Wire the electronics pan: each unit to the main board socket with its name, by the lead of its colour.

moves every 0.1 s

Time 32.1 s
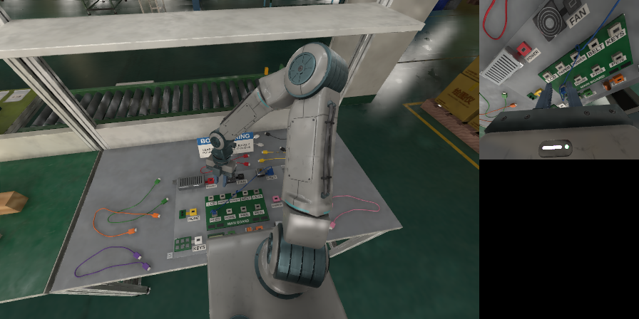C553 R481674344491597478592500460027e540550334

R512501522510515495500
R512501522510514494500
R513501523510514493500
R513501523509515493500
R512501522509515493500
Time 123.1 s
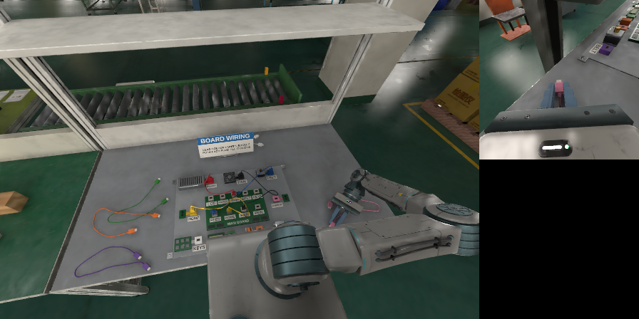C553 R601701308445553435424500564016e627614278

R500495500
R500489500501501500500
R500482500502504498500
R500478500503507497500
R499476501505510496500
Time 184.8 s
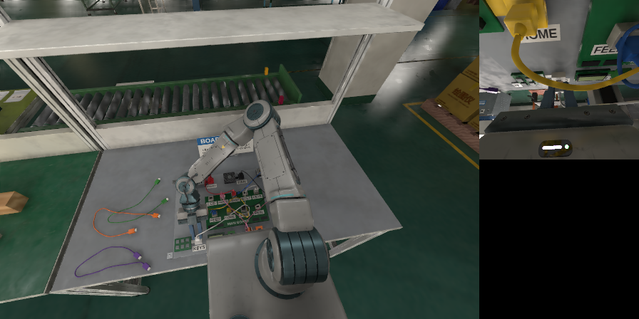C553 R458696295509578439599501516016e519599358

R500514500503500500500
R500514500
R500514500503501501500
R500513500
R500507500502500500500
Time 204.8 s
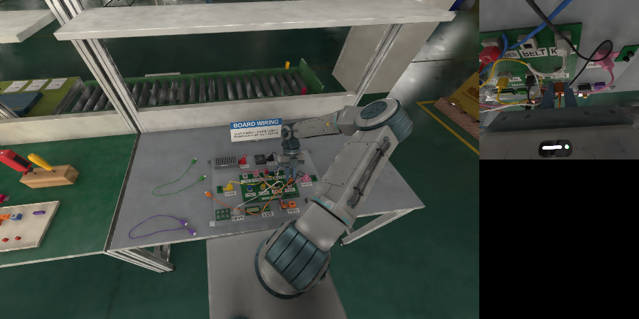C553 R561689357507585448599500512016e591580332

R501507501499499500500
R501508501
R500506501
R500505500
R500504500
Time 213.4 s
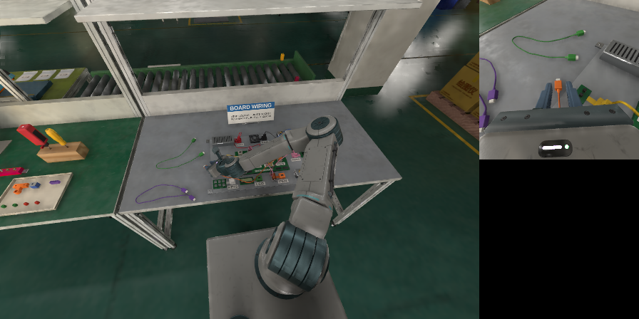C553 R462694383440562551565500576027e571609352

hold
hold
R501501500
hold
hold
hold
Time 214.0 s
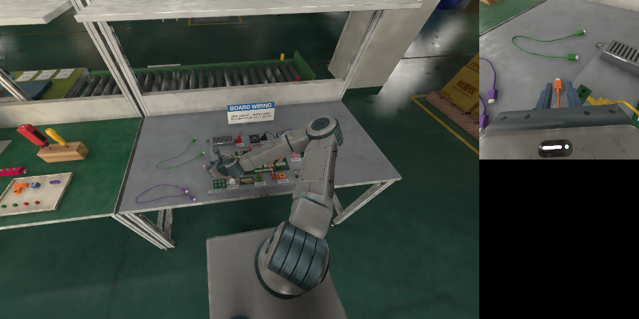C553 R462694383440562551565500576027e572610352

R497502501499500499500
R495505502498500497500
R495507503497500496500
R495507503497500496500
R496507502497500496500
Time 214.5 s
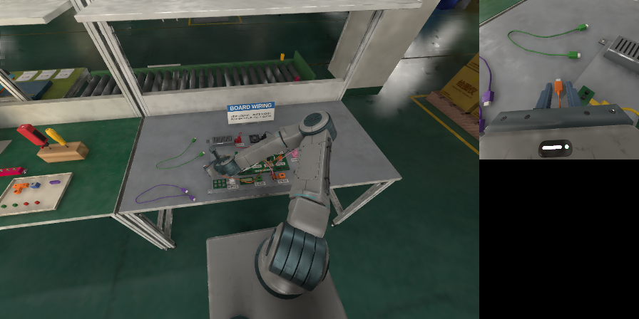C553 R460697385444568548565500576027e566607354

R496507502497500496500
R497508502497500497500
R498508502
R498505501
R499503501
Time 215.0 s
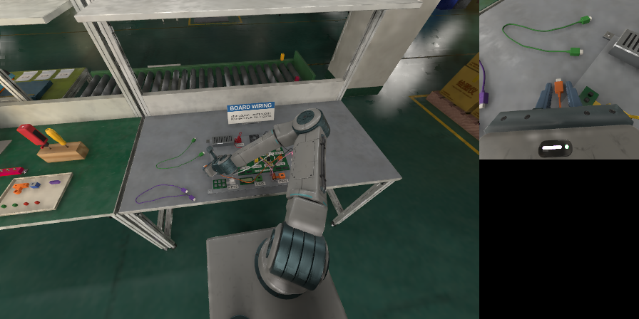C553 R458700385446571545565500576027e560605356

hold
hold
R500500500500500500473
hold
hold
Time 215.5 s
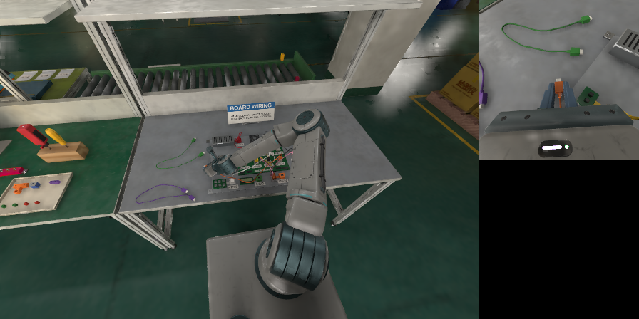C553 R458701386446571546565500576016e560606356

hold
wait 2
R500495500500501500500
R500489500500502499500
R501481500499504498500
R501475499497507497500
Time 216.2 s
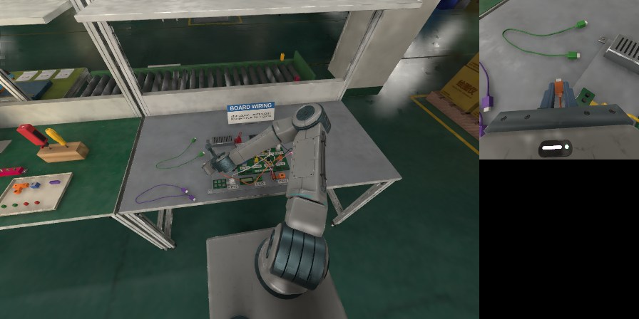C553 R459695386450572547568500573016e559600356

R505468499495509495500
R510464499493510493500
R519464497492511493500
R528467496491510492500
R537476495490509492500
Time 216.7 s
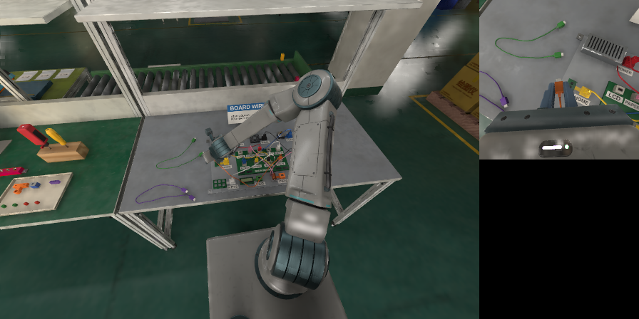C553 R468676384468584544581500559016e551570347

R542484494490509492500e498456472
R546492494489509492500e503468476
R547497494488508493500e506477480
R547499494488507493500e514487485
R546499493488507493500e523496489
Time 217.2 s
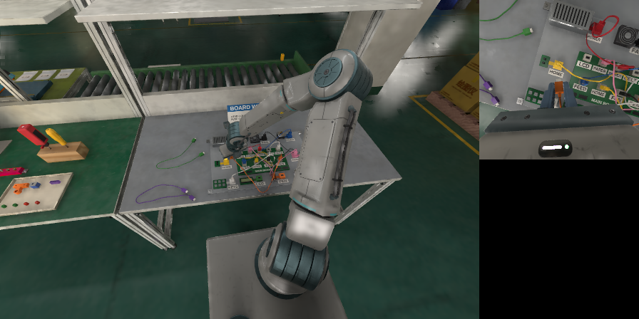C553 R491673381484594531588499548016e554554334

R546499493487507494500
R546499493487507494500
R546499493487506494500
R545499493486506494500
R546499494486506495500
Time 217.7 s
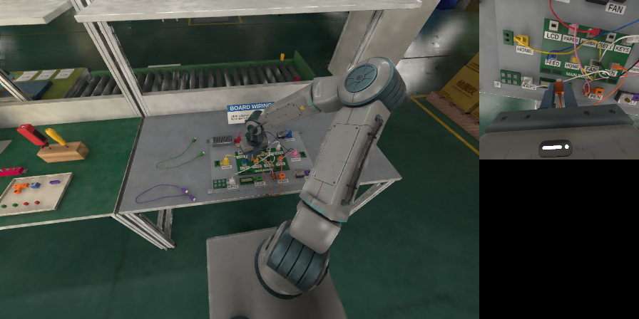C553 R518672377498600505594500535016e569556330

R546499494487505495500
R546499494486505495500e522511496
R545500494486506495500e520512498
R545504494486505495500e517514500
R544509494486505495500e514517504
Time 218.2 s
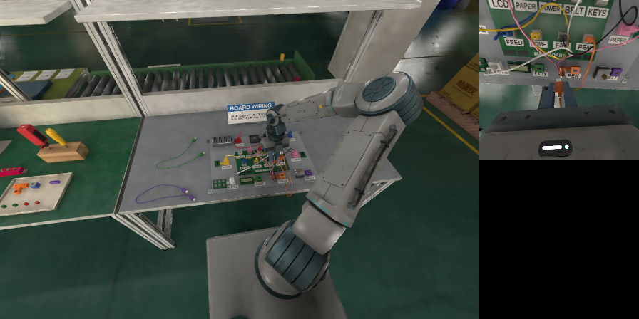C553 R544673373505598479597500526016e580562328

R538518495486505496500
R531526496486505496500
R519529498486504496500
R509527499486504497500
R503521500486504497500
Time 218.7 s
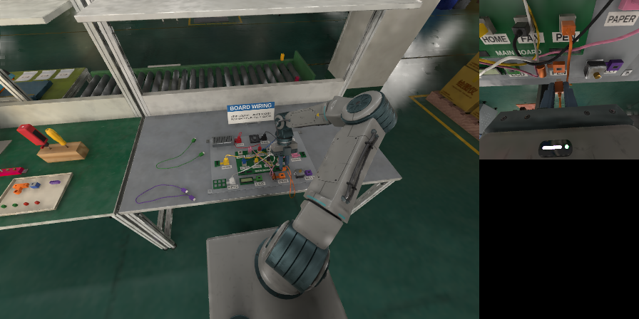C553 R556687371508588453599500517016e583578337

R501515500487504497500
R499510500489503498500
R500506500492503499500
R500503500495502499500
hold
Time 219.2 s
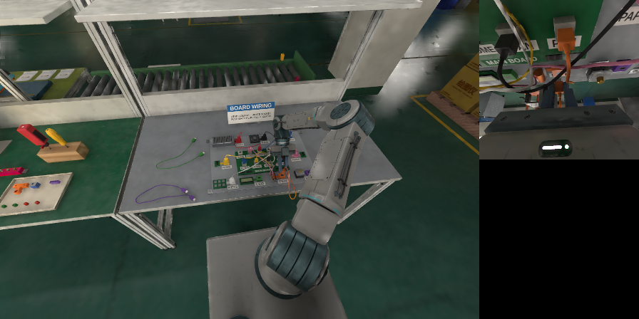C553 R556691372507579439599500511016e580589344

hold
hold
hold
R501504499498500499500
R501507499497500499500
R501508500
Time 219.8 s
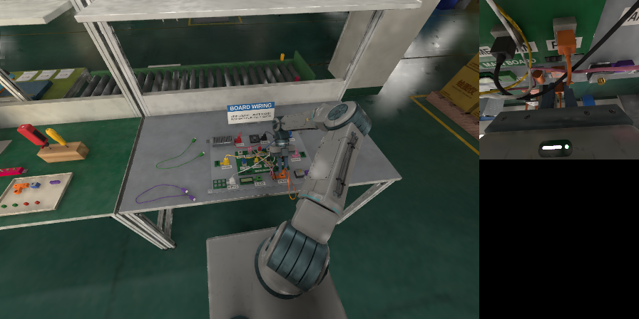C553 R556692371508577437599499512016e579592345

R501506500
R500505500
R500505500
R500505500
R500506500
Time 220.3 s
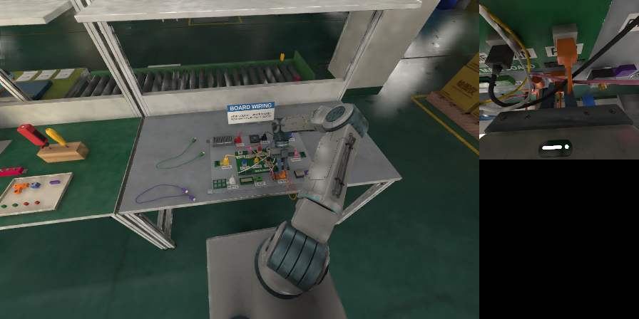C553 R556695371508577437599499512016e579594346

R500511500501500500500
R500515500503500500500
R500516500
R500514500
R500514499503500500500
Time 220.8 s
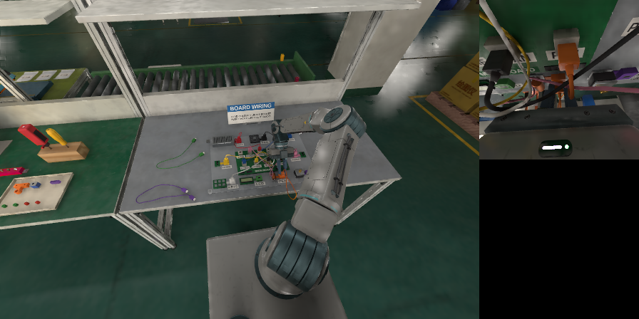C553 R556697372508577437599499512016e578595348

R500513499
R500508500501500500500
R500503500499500500500
R500501500
hold
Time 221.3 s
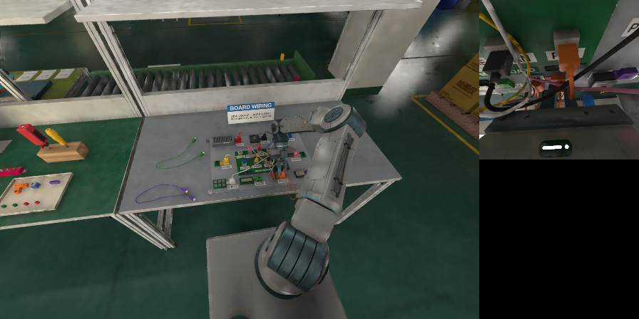C553 R556697371509577437599499512016e578595347

hold
R500501500500500500511
hold
hold
hold
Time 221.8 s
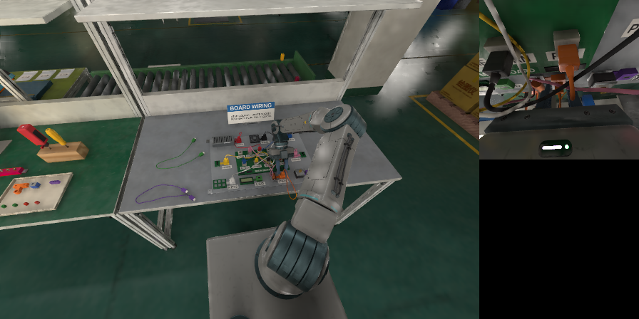C553 R556697371509577437599499512027e578595347

R500498501
R500495504
R499488507501500500500
R498481510502500501500
R499475510504500501500
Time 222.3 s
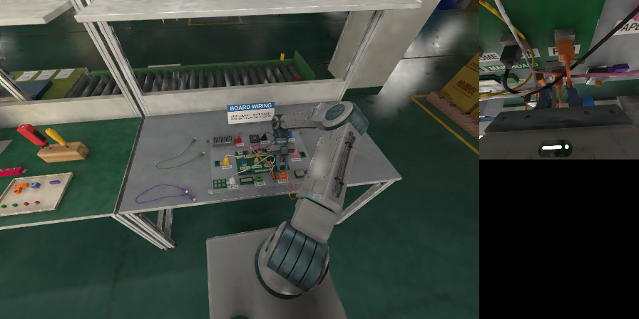C553 R555690375508579439599499512027e578592346

R499471508505500501500
R499469506506500501500e505476488
R499469505506500501500e505476487
R500468504505500501500e503475487
R499468503505500501500e502475486
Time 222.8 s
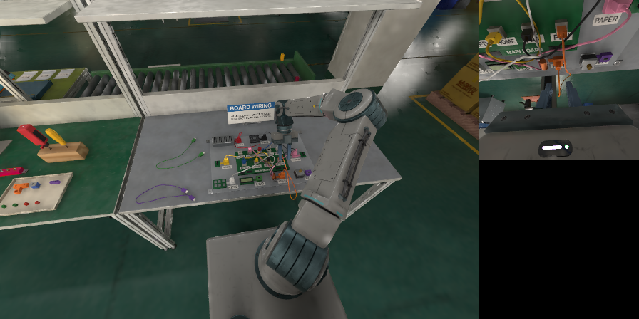C553 R555675378507584447599500512027e579578340

R500472502505500501500
R500478501505500501500
R500486501504500500500
R499494500502500500500
hold
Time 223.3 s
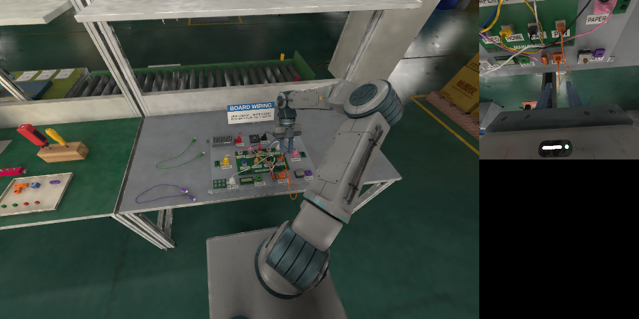C553 R555665378506588454599499512027e580569334

hold
B501500500
B510500500
B524500500
B539500500
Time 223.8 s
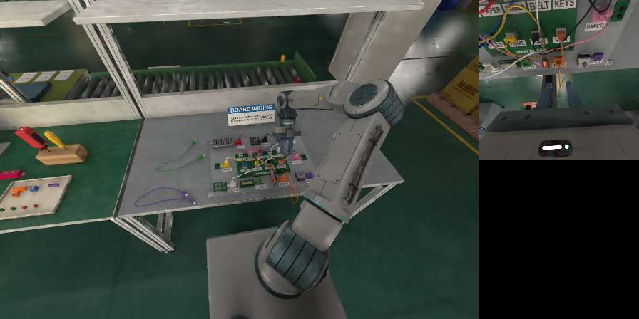C553 R555664379506589454599500512027e580570335

B549500500
B551500500
B545500500
B533500500
B517500500
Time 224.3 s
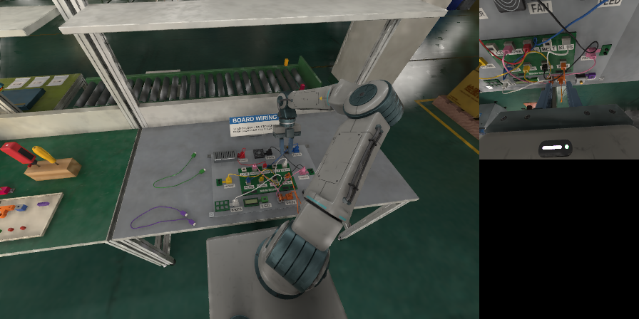C553 R555665378506588453599500512027e580570332

hold
hold
hold
hold
hold
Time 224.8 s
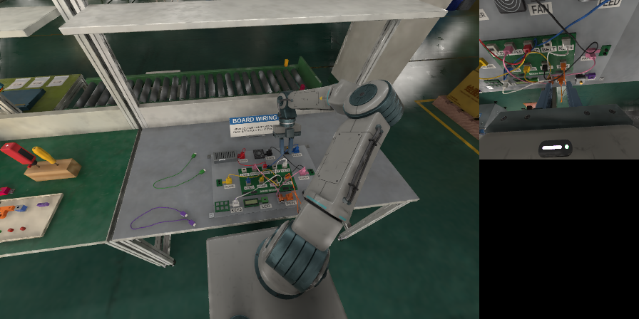C553 R555665378506588454599500512027e580570334

hold
R495500499501503500500
R489501499502506500500
R482502499504509500500
R475503498506511500500
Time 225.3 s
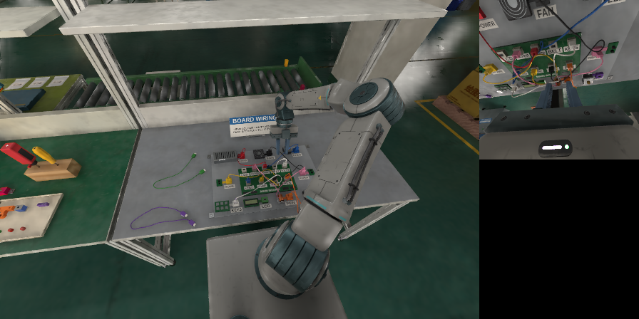C553 R549666378501590457600499502027e579568334

R468503497509513500500
R462504497511513499500
R456505497512513499500
R453505497513512499500
R453504496513512498500
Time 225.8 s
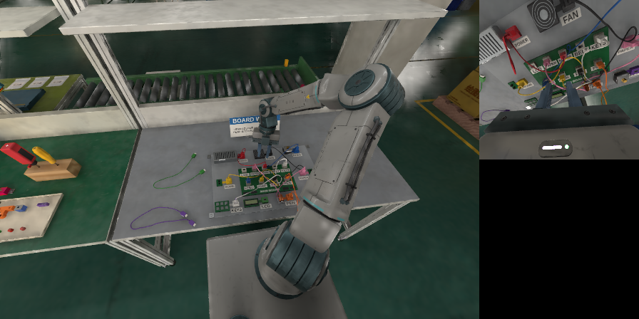C553 R529668377496597476598499480027e572559331

R453504496513511497500
R453505497514510496500
R453505497514510495500
R454505496514510494500
R454505497514509494500
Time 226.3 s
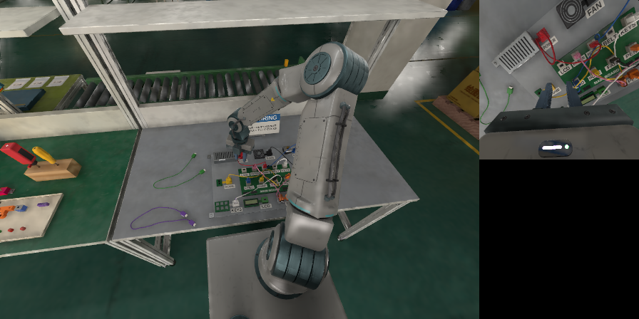C553 R503671375502600502592499461027e547549332

R453505497514509494500e441492497
R453505497514509493500e439497496
R454504497514509492500e437501495
R453504497514508492500e439506495
R453505497514507492500
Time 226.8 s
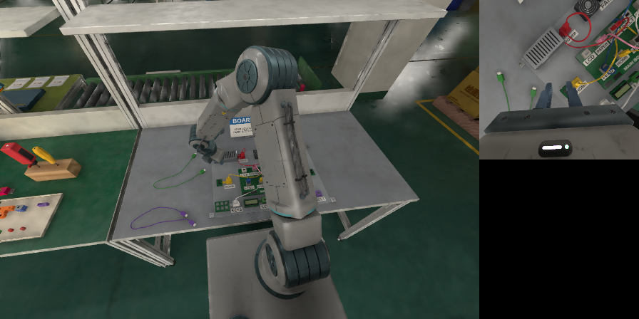C553 R477673374517595525584499446027e514549330

R453506497514507491500
R453509497514508490500
R454513497514507490500
R460519497513507490500
R468525498513507490500
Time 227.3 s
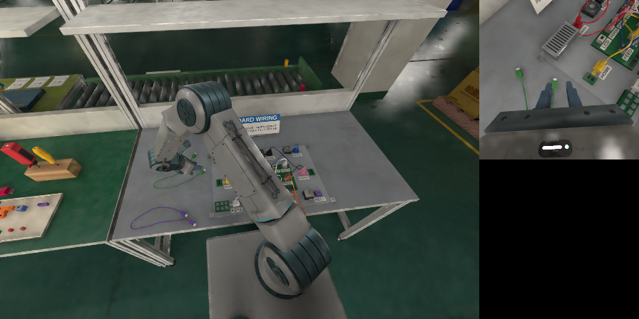C553 R451681372541579545575499434027e483564328

R479527499513506489500
R489526499512506489500
R496521499511505489500
R499515500510505490500
R500510500508504492500
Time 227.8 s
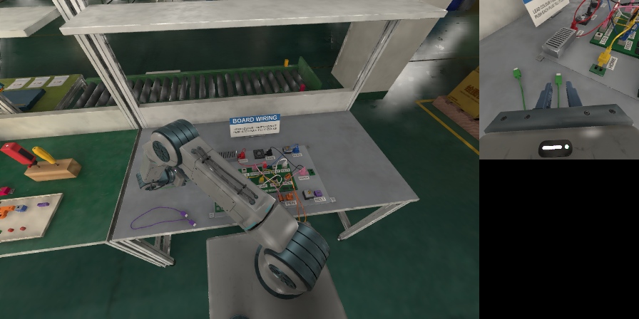C553 R446692372559560554568499426027e463587323

R501506500506503494500
R501503500
R500501500502501498500
R500500500501500499500
R500500500
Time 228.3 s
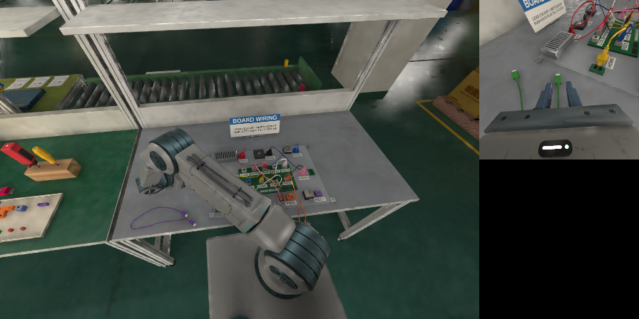C553 R446694371565553555565499424027e459593322

hold
hold
hold
R503501503
R507503507
R510505510
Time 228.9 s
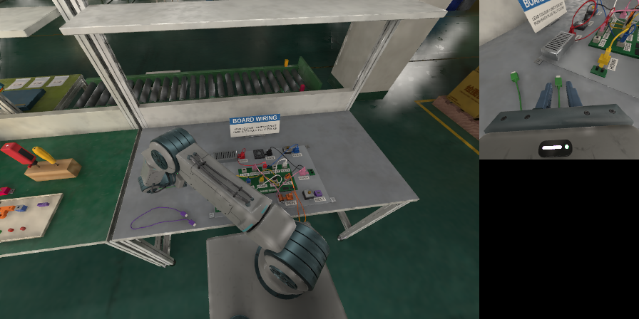C553 R447695373564553555565499424027e460593323

R511506511
R510508510
R509510509
R507510507500501500500
R505508504
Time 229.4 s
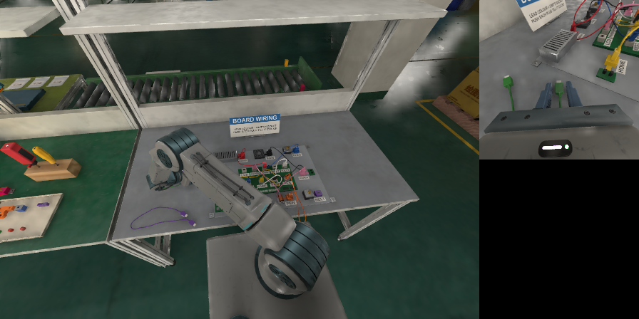C553 R453700378565553555565499424027e461596326

R502505502
R501503501
hold
hold
R500499500500500500473
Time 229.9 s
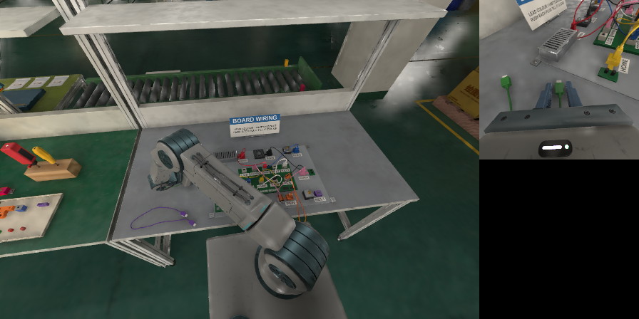C553 R453701379565553555565499424027e461598326

hold
hold
hold
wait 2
R501495500
R501489500499499501500
